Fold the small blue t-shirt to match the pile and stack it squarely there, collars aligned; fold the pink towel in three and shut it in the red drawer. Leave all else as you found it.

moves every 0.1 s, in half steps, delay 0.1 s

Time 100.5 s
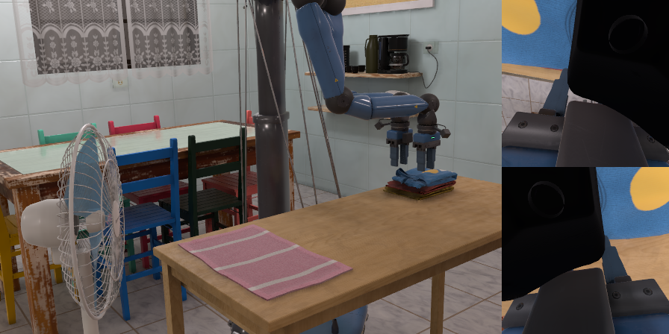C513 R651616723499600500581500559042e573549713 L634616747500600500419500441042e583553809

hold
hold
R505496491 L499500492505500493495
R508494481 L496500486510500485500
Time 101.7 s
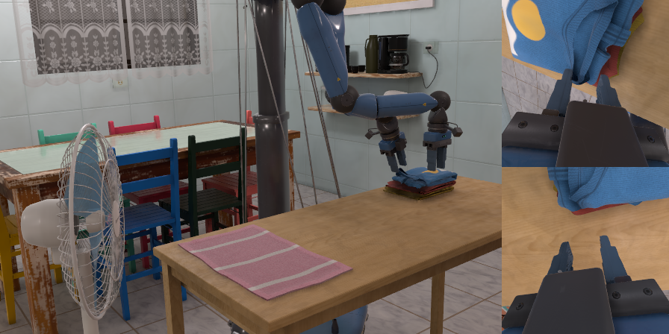C513 R657612708500600500581500559042e578547708 L633618740534591525427542446037e586552799

R509492471 L504510502507500491500
R508494477 L506512503
R505496487 L507514505
L507516507
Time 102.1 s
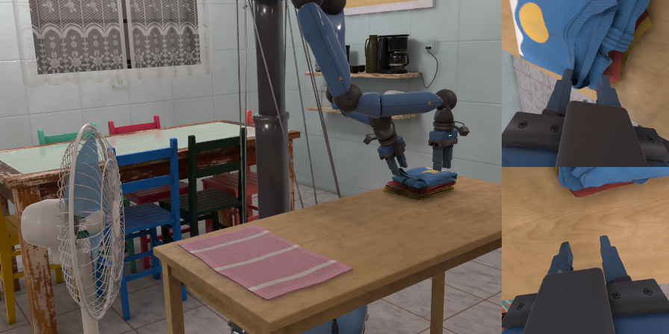C513 R659611702499600500581500559042e580547707 L634621741539588529430548448037e586551798

L507516507
L505512506
L502506502
R500500500
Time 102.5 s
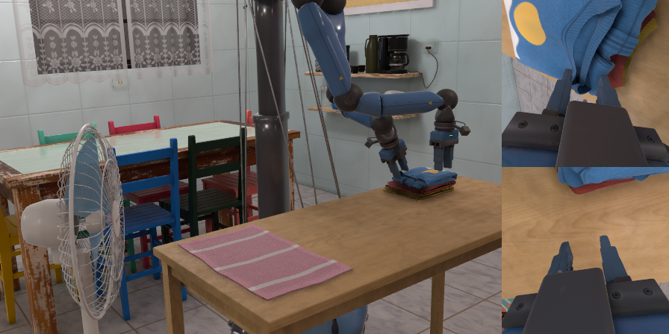C513 R659610702499600500581500559042e580547707 L635624742539588529430548448038e586551798

hold
hold
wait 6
L500502502
L502504502
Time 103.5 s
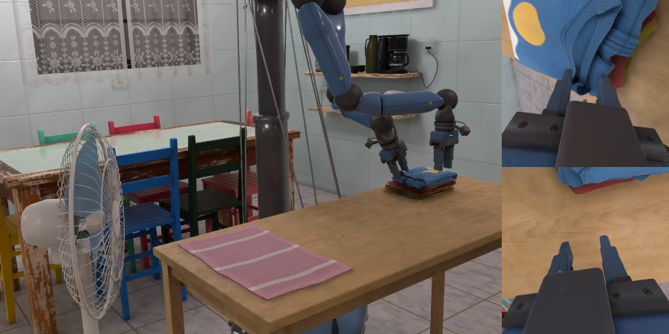C513 R659611702499600500581500559042e580547707 L635624742539588529429548448038e586551798

L502506502
L502506502
hold
hold
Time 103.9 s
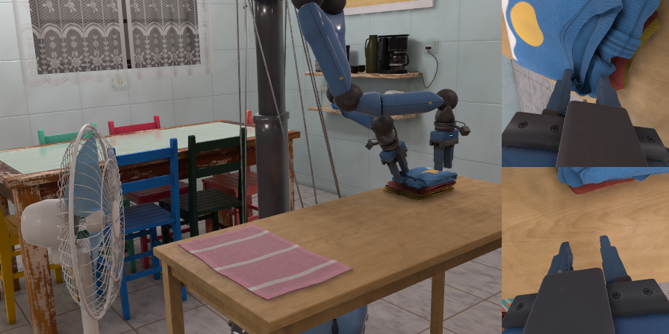C513 R659611702499600500581500559042e580547707 L636625742539588529430548448038e586551797

L500500500500500500490
L500500502500500500490
L500498502500500500490
hold
L500500500
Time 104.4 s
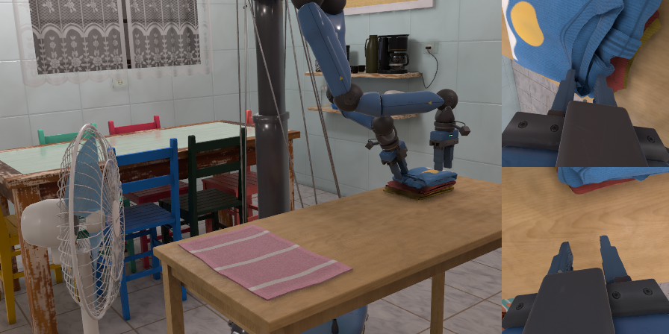C513 R659611702499600500581500559042e580547707 L636625742539588529429548448028e586551798

hold
hold
L500500500500500500492
hold
hold
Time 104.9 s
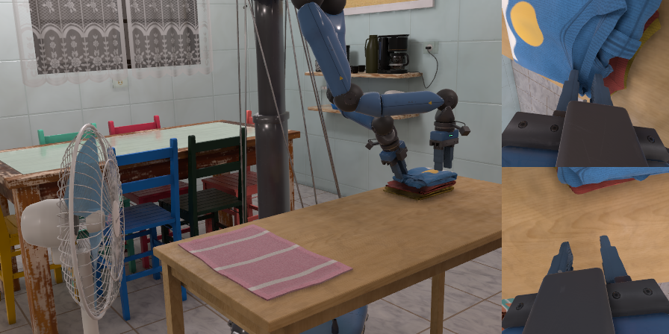C513 R659611702499600500581500559042e580547707 L636625742539588529429548448020e586551798

hold
L500498500500500500492
hold
hold
hold
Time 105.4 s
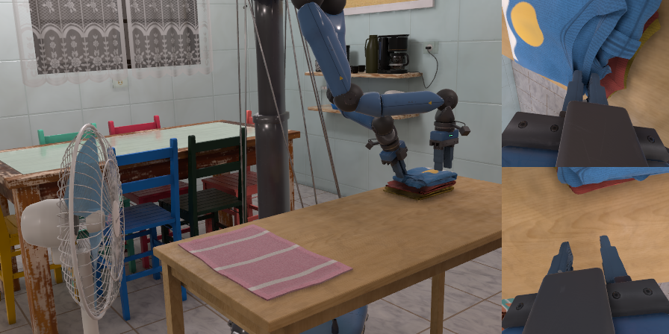C513 R659611702499600500581500559042e580547707 L636625742539588529429548448012e586551798

L500500500500500500494
L500500500500500500494
hold
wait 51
L496498498
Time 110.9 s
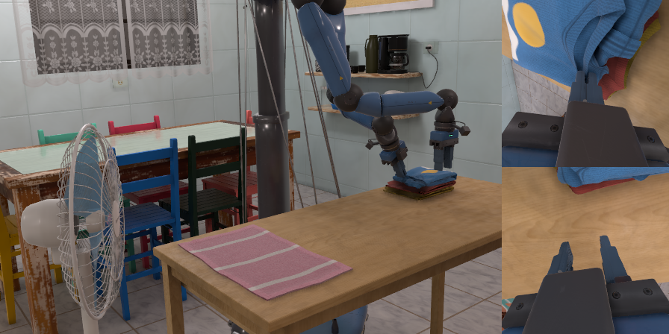C513 R659611702499600500581500559042e580547707 L636625742539588529429548448004e586551797

L494496497
L491496495
L489496493502500498500
L489496493
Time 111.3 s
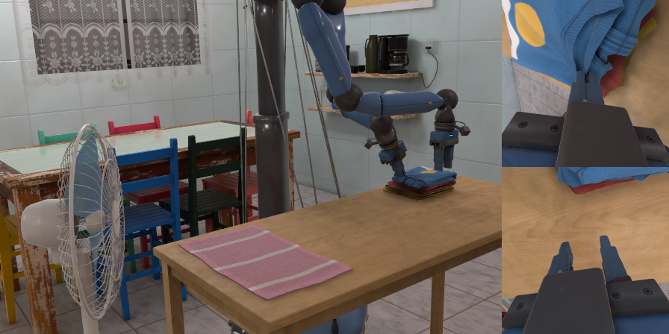C513 R659611702499600500581500559042e580547707 L634624741539587529430549448004e586551797

L489496493
L489500493
L489502493
L491504495502500498500
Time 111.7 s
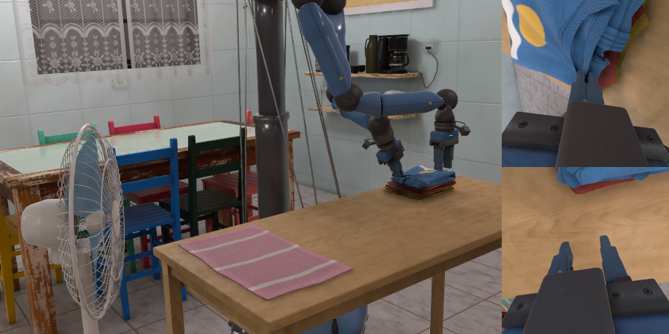C513 R659611702499600500581500559042e580547707 L632624740540587530430550449004e586551796

L491504495
L493506495
L494506497
hold
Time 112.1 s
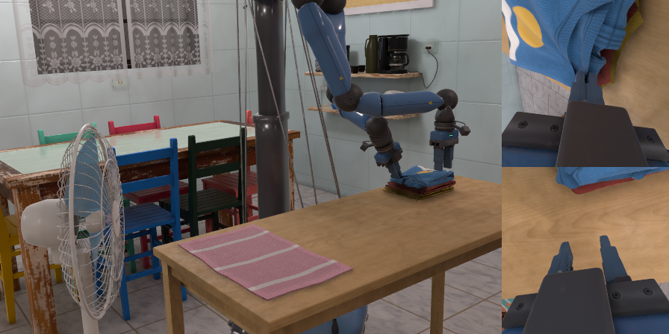C513 R659611702499600500581500559042e580547707 L630625739541586530431551449004e586551795

hold
L500500500
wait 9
L496500498493500509515
L494500497486500518519
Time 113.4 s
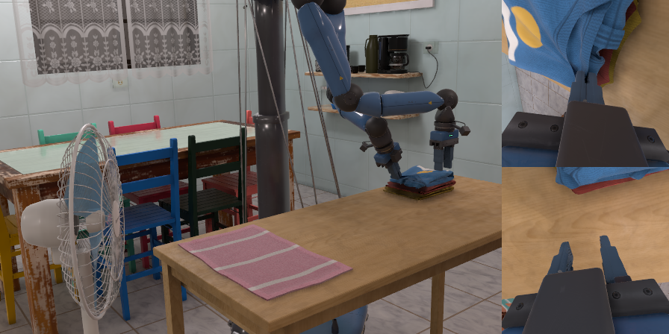C513 R659611702499600500581500559042e580547707 L630626739538588528429548448005e586551796

L494502497484500522500
L492502497483500524522
L492502497483500524500
L494502497483500524512
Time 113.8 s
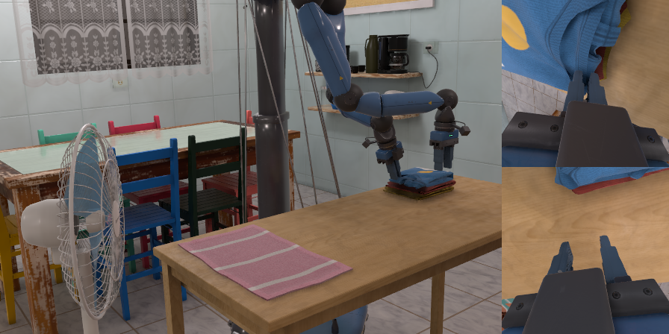C513 R659611702499600500581500559042e580547707 L629626738524595518423530444024e586552800

L492504497481500526500
L492504497481500524500
L492502497484500520500
L490502497488500517500
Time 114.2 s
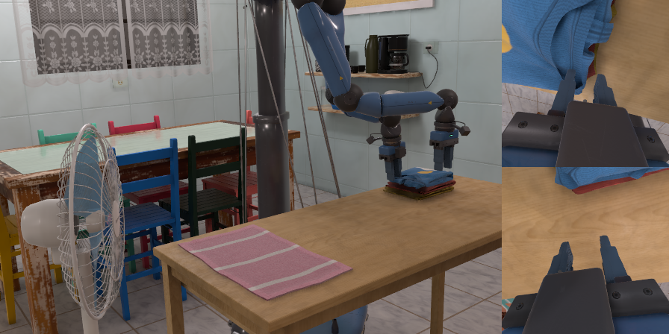C513 R659611702499600500581500559042e580547707 L627627737505600503420506441029e586552804

L487502493491500513500
L485502492493500511500
L481500488495500509500
L479500488495500507500
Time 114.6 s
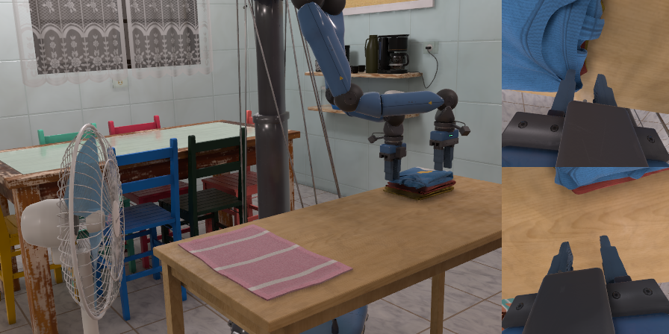C513 R659611702499600500581500559042e580547707 L624627735496600498420495441029e586552804

L481500488496500504500
L483500490498500502500
L487496489
L489490493
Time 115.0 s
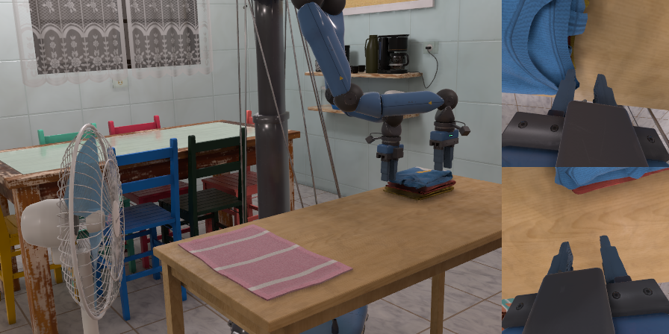C513 R659611702499600500581500559042e580547707 L620627733494600496420493441029e585552804

L489480495
L489474495502500498500
L494468497504500496500
L494468499504500496500
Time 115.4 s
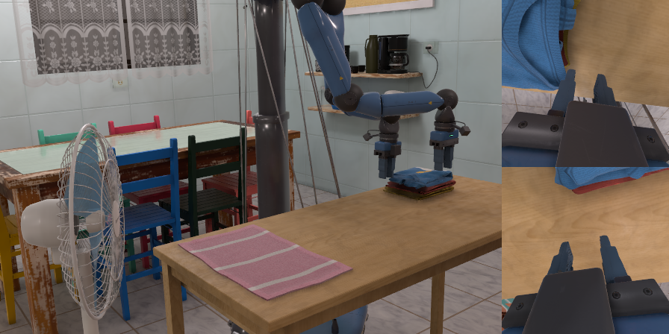C513 R659611702499600500581500559042e580547707 L618621732496600497420495441029e585552805

L496480498
hold
hold
hold
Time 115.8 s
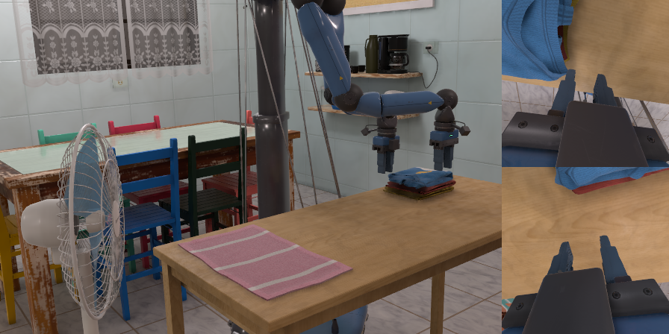C513 R659611702499600500581500559042e580547707 L617619732497600498419496441029e585552805

hold
R502500516 L515492512502500498500
R506502534500500498496 L529486527
R508502539 L536486532502500498500
R509504541500500500494 L538490532502500496500
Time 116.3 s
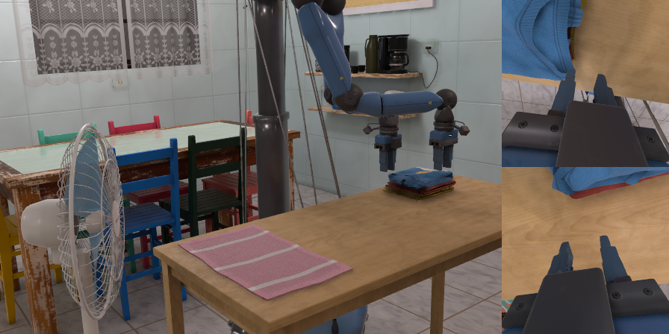C513 R660611706500600500581500559042e580546709 L621617735498600499419497441029e584552806

R511504541 L538492532
R511504541 L540494534504500498500
R513504543 L544496535504500498500
R515504547502500500497 L548498537502500496500
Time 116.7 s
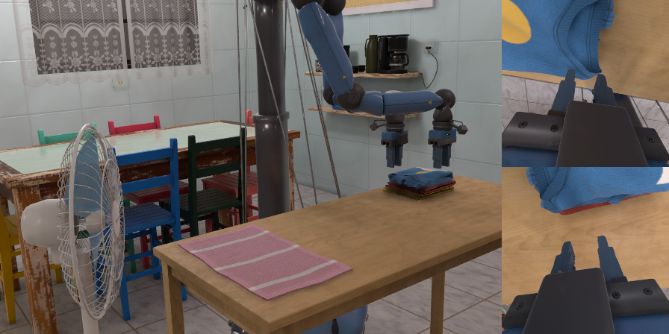C513 R663612716500600500581500559036e583545712 L632615744500600500419500441029e584553808

R518504550502500498500 L551500541502500496500
R520506554 L555500544
R522506554502500498500 L557502546504500498500
R522506554504500496500 L555502544504500496500
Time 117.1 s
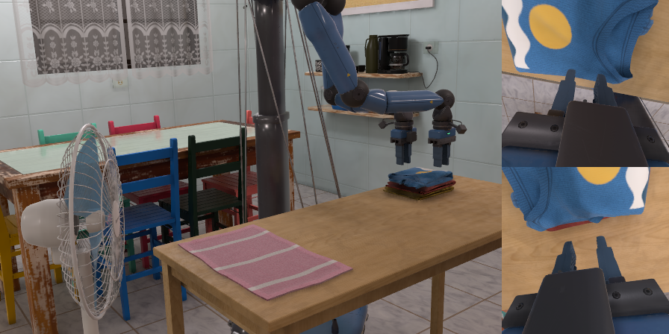C513 R667613727501600501581499559033e588543715 L642616752502600501419502441029e585553808

R520508550504500496500 L553500540
R519508542502500498497 L546502535502500498500
R518508534502500498500 L535502528
R515512527 L527504523502500498500
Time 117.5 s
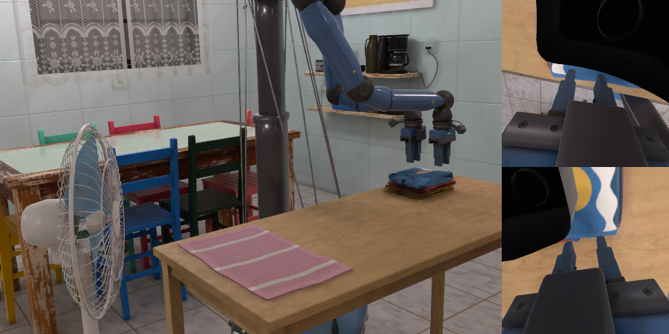C513 R671615737503600502581496559033e593540719 L653616760503600503419504441029e587552807

R510518519 L520512516
R509524511 L513520509
R507528507 L509528505
R505528506 L506532503
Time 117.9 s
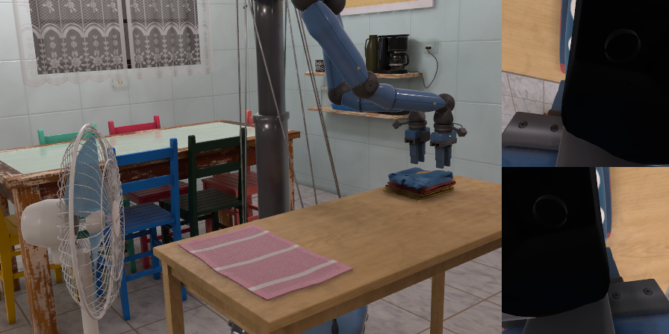C513 R674620741504600503581495559030e598536721 L657620764504600503419505441029e589552806

R502526504 L502526504
R502520502 L500520502
R502518502 L500518502
R500516502 L502516500
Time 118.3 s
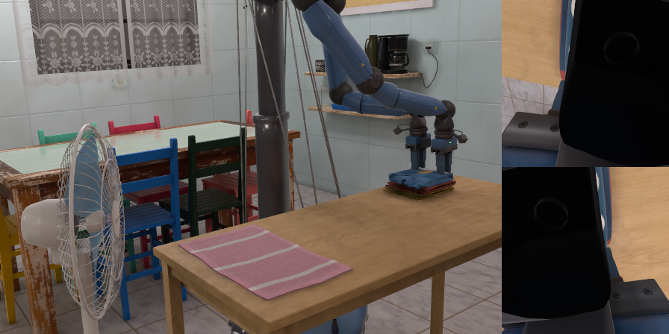C513 R674626741504600503581495559030e602533722 L658626764504600503419505441029e590552806

R500512500 L502514500
R500510500 L500510500
R500506500 L500506500
L500502500
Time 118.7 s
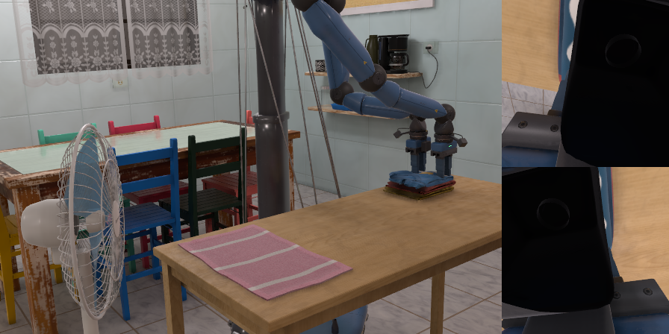C513 R674628741504600503581495559030e603532723 L658628764504600503419505441029e590552805

hold
hold
R500490500 L500490500
R500478500 L500478500
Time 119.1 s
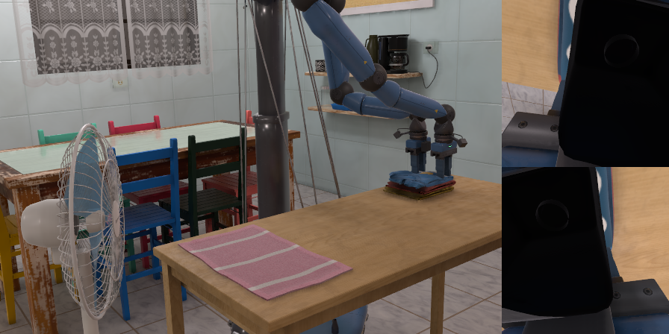C513 R674626741504600503581495559030e603533723 L658626764504600503420505441029e590552806

R500472500 L498472500
R498472498 L498470500
R498470498 L498472498
R496472498 L498472498
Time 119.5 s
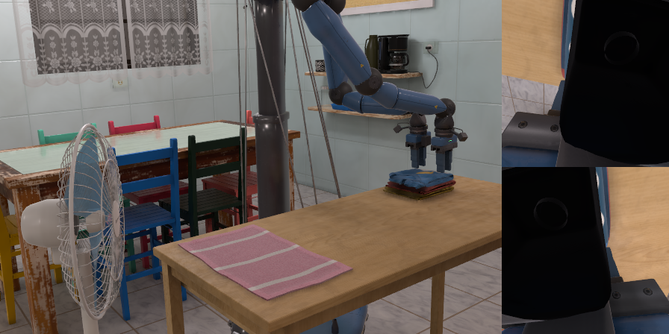C513 R674620741504600503580495559030e598536722 L658620764504600503419505441029e589552806

R495472494 L494472497
R491472487 L489470493
R481470478 L483470488498500502500
R474470469498500502500 L478470482
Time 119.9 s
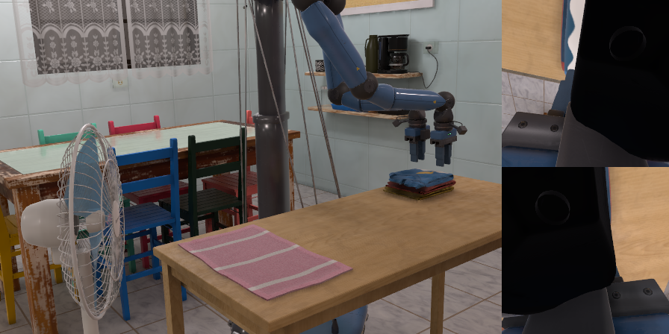C513 R671614738504600503580495559030e593540720 L655614762503600502419504441029e588552807

R470470461498500504500 L471470477498500504500
R465470456498500504500 L465470474498500504500
R460470448496500504500 L463470472498500504500
R460472448496500504500 L463472474496500504500
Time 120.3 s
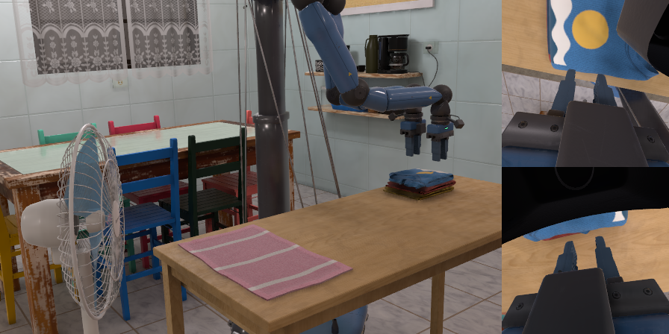C513 R664608729501600501581498559030e585544715 L648608757501600501419502441029e586552807

R474484469 L476482483
R491496491
hold
R502500502
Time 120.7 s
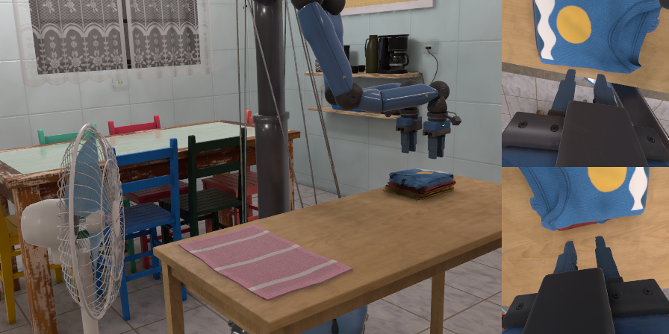C513 R661606725500600501581500559030e582546714 L645606755500600500419500441029e586552808

hold
hold
R493500475494504501500
R489502451490506501500
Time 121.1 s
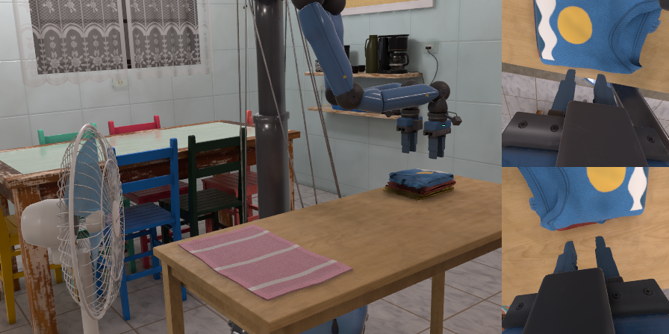C513 R660606721500600498582502558030e581546714 L645606755500600500419500441029e586552808

R485504439490508501500
R485504435488510501500
R482502430486512502500
R480500426486512502500
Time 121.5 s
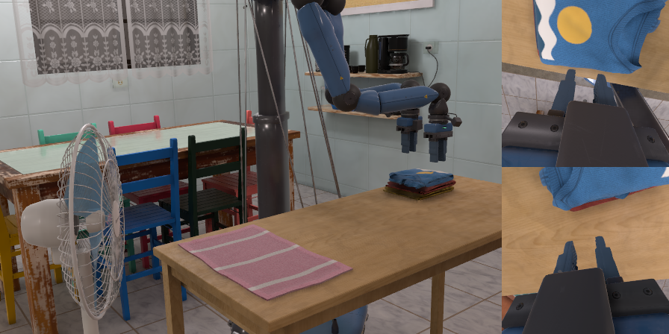C513 R657606706498599489586507551030e578547711 L645606755500600500419500441029e586552808

R477502422484512502500
R475500418484512502500
R472498415482512504500
R468496413482514504500
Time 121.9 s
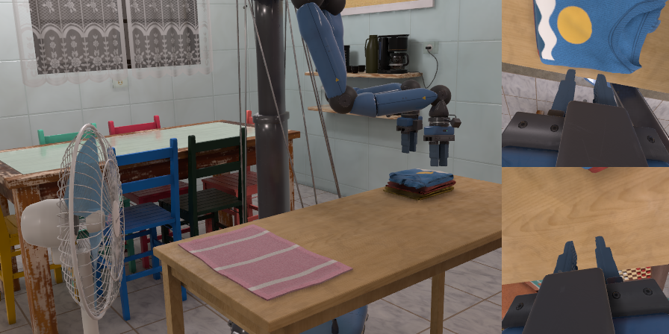C513 R652606690495598479589514543030e575548708 L645606755500600500419500441029e586552808

R466494411480516502500
R462492412480516502500
R458490410480516502500
R456488408478516502500
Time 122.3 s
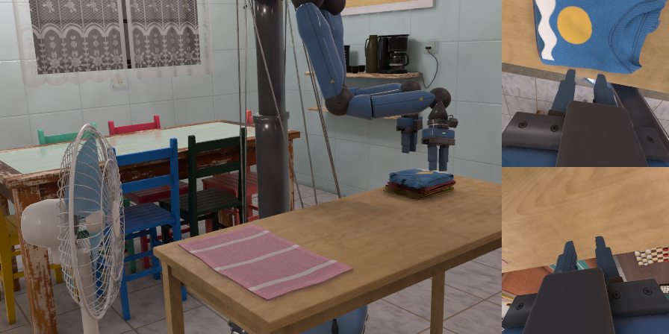C513 R644605671490594466594520529030e571550705 L645606755500600500419500441029e586552808

R454486409478516502500
R452484411478516504500
R448482411476518505500
R446480413476518503500
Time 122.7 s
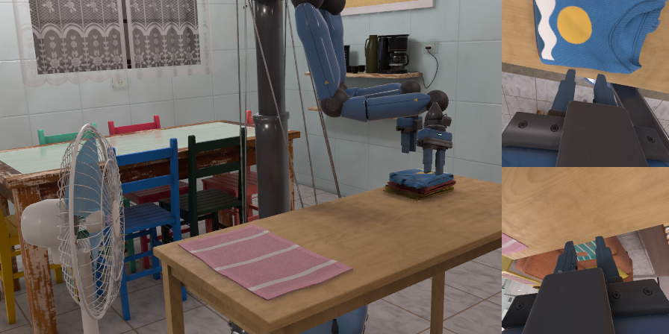C513 R633602651483587453596526513030e567550703 L645606755500600500419500441029e586552808

R442476416476518503500
R439474418476518503500
R437472422476520503500
R436470427474520505500
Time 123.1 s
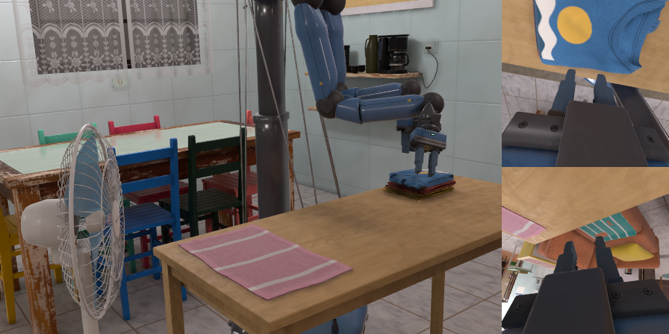C513 R618595630472576441595529492030e563551701 L645606755500600500419500441029e586552808

R436468431474518505500
R436466435476518503500
R435464439476520503500
R433464443476518505500
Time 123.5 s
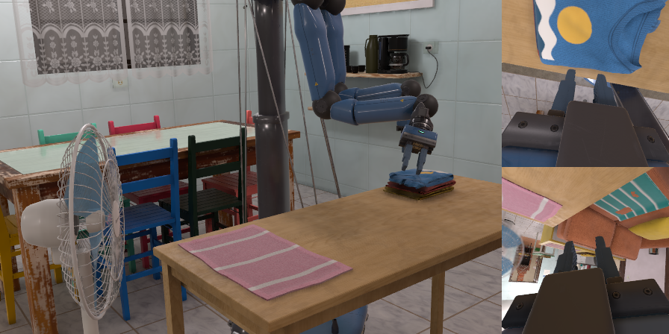C513 R605589618463565434593528475030e560551701 L645606755500600500419500441029e586552808

R434464449476518505500
R432464453476518503500
R435464459476518503500
R436464465478518502500
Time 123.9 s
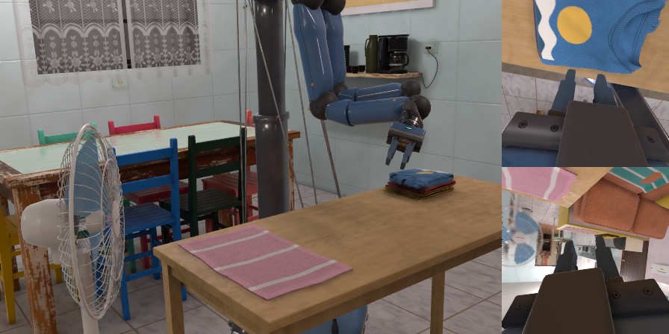C513 R590581607452552430587524458030e558552700 L645606755500600500419500441029e586552808

R440464468478518504500
R441464472478516504500
R443464476478516502500
R445466480480516502500
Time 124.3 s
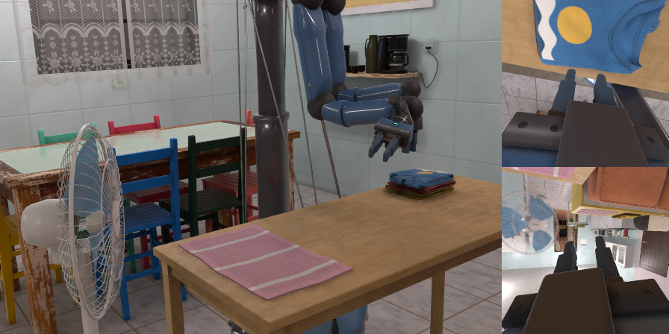C513 R577573601442540429581518444030e556552700 L645606755500600500419500441029e586552808

R450468485482516504500
R453468489482514504500
R455470491482514502500
R459472492484514502500
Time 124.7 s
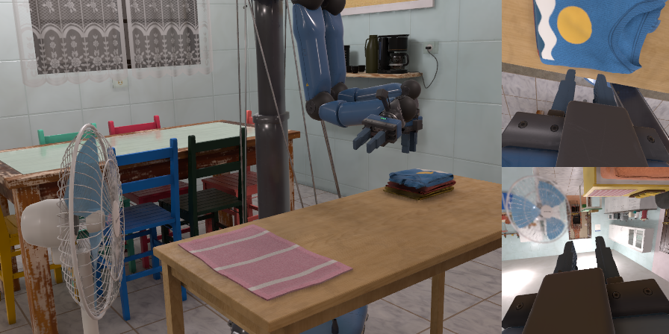C513 R566567598433529431573511433030e555552700 L645606755500600500419500441029e586552808

R463474496484512502500
R466476498484510504500
R468478502486510504500
R474480503488510501500
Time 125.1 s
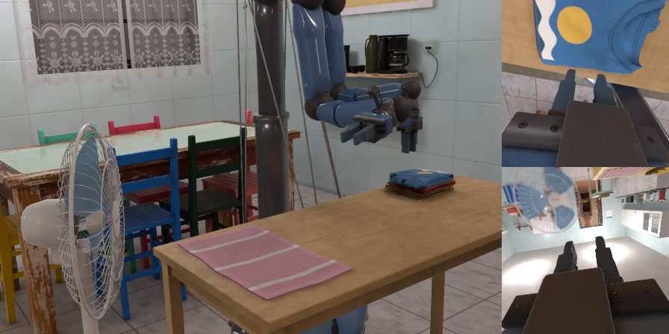C513 R558561597426519435567504426030e554552700 L645606755500600500419500441029e586552808

R478482504490510501500
R482484504490508501500
R490490503494506501500
hold
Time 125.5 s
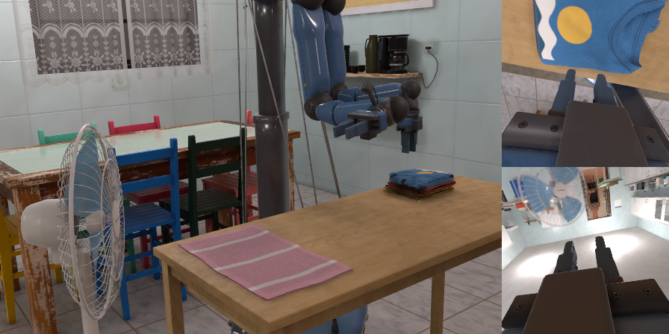C513 R555558598423515438563500422030e554552700 L645606755500600500419500441029e586552808

hold
R500500500
L500498502
L504498514498504500500
L507496527496510498500
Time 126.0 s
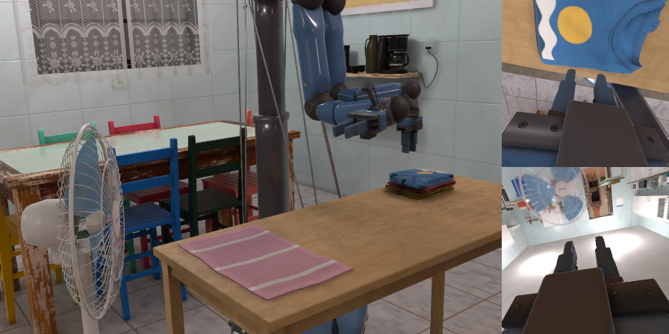C513 R555558598423515438562500422030e554552699 L646605757500600499418499443029e585553808

L508494537494512499500
L509494543492514499500
L509494547492516499500
L508496549492518499500
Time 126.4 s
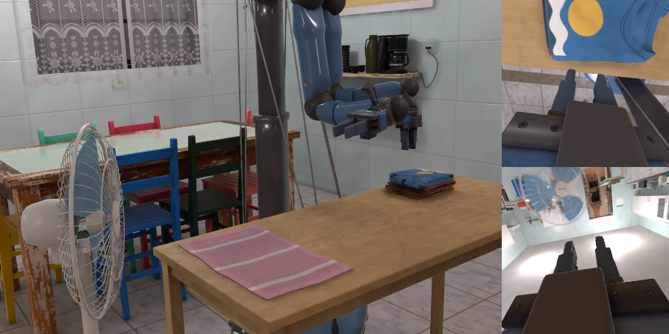C513 R555558598423515438562500422030e554552699 L648604765500600494413497451029e581553812

L508498551492520499500
L506498556490520499500
L505498560490522499500
L503500562490522499500
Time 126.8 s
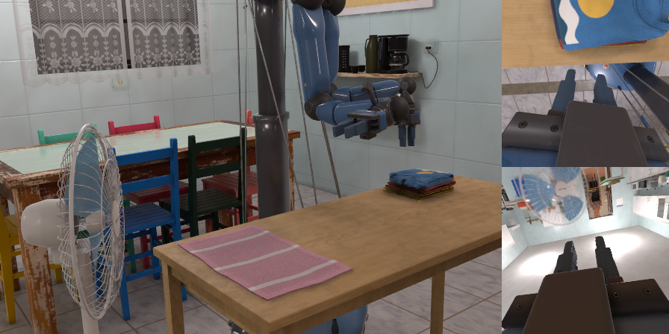C513 R555558598423515438562500422030e554552699 L649604779499599485405494468029e575552814

L501504564490524499500
L499506566490524499500
L495508567490524499500
L494510569488526497500
